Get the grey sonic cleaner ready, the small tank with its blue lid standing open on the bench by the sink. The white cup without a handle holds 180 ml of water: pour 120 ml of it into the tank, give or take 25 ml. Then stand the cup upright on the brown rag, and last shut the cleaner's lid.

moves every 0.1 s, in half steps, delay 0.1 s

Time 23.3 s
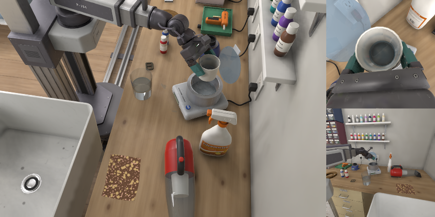C557 R545687421561562450436501423077e493657455

hold
hold
hold
hold
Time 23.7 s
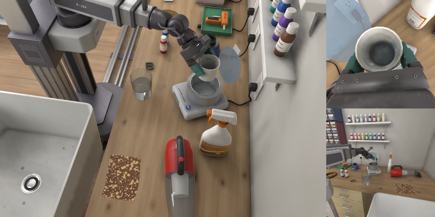C557 R545687421561562450436501423077e493657455

R485500484499504499500
R468500464499508499500
R445500439500512500500
R432498424500516500500
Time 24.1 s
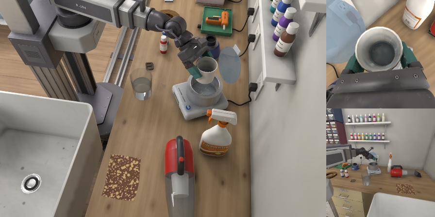C557 R543687418560561449435501424077e491658453

R422498414499520501500
R421498413499520501500
R421498413500520500500
R421498413500520500500
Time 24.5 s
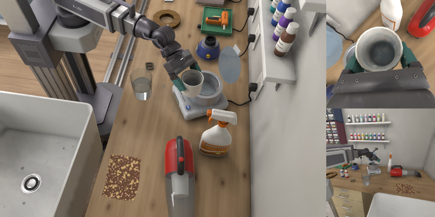C557 R527687400553561441425500433077e481658444

R421498413500520500500
R421498413500520500500
R421498413500520503500
R421500413500520503500
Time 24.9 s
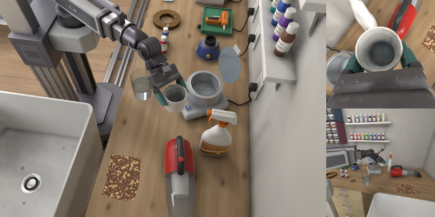C557 R511687383545561435418501443077e472658433

R422500411500520500500
R422500411500520500500
R421498413499520501500
R421498413499520501500
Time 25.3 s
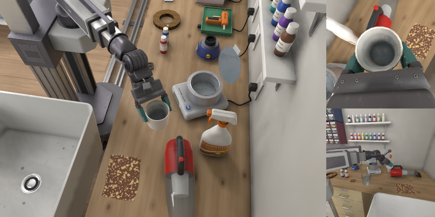C557 R498687368537562431412501453077e464657421

R421498413500520500500
R421500413500520500500
R421500413500520500500
R422498414500520500500
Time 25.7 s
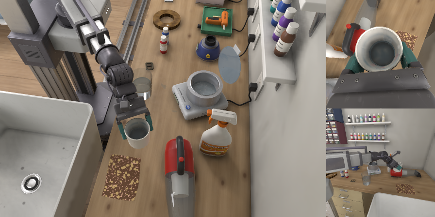C557 R481687348527562426406501466077e456657408

R430498423499518501500
R442498436499514501500
R457500453500512500500
R469500466500508500500
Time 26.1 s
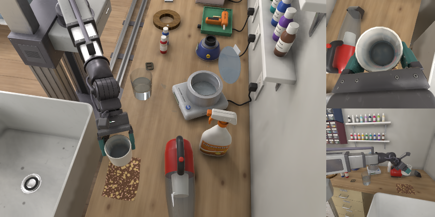C557 R469687336519561423403500476077e450657396

R483500481
R493498493
hold
hold
